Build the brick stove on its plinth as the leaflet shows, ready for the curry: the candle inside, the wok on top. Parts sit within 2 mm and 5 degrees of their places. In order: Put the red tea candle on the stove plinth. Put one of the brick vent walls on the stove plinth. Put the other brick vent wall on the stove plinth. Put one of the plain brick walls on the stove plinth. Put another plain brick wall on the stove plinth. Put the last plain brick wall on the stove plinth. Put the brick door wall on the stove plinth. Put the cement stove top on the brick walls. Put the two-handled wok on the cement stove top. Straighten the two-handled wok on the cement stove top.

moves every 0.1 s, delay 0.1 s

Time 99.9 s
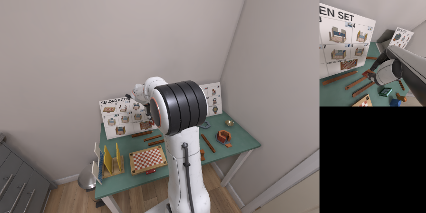C538 R492647415496599490549510586000t521554676i523582678m509564589r486560580l469559572e513535301

R553492502501492501500
R553493500501492501500
R554494499501492500500
R553496499501492500500
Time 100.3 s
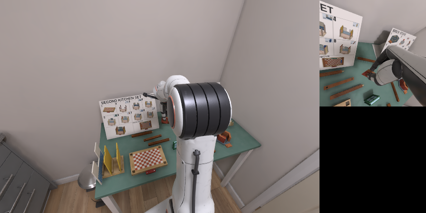C538 R515644417495599490537511592000t521554676i523582678m509564589r486560580l469559572e520533297

R553497498501492499500
R553498497501493499500
R552499495501493499500
R553500494501493498500
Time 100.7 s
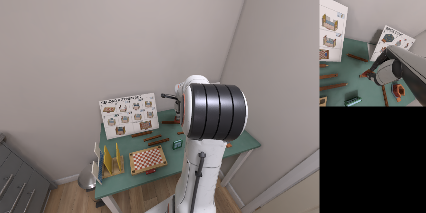C538 R541643416497599490524510597000t521554676i523582678m509564589r486560580l469559572e525533296

R554501494501494497500
R552502493501494498500
R551504492501493499500
R552505490501493499500
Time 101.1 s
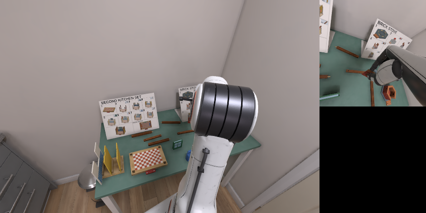C538 R561644414499600491515509598000t521554676i523582678m509564589r486560580l469559572e531534298

R552506490501493499500
R551507489501493499500
R551508488502493500500
R550509486503493501500
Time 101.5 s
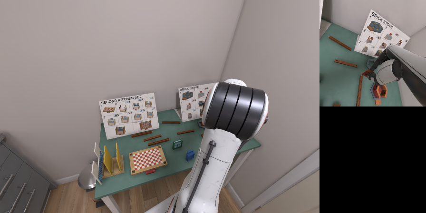C538 R584647410501600493504507600000t521554676i523582678m509564589r486560580l469559572e540537302

R549511485503492500500
R550513484503492500500
R548515483504492500500
R547517483505491500500
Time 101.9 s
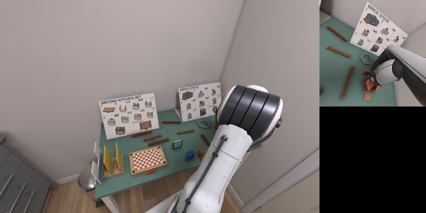C538 R606652404500600498492502600000t521554676i523582678m509564589r486560580l469559572e553542305

R543519483505491500500
R537521484504492500500
R522519490503495499500
R508515496501498499500
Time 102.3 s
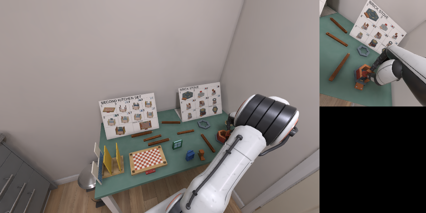C538 R624661397499600505479495598000t521554676i523582678m509564589r486560580l469559572e565550307

R501508499
R500502500500500500500
hold
hold
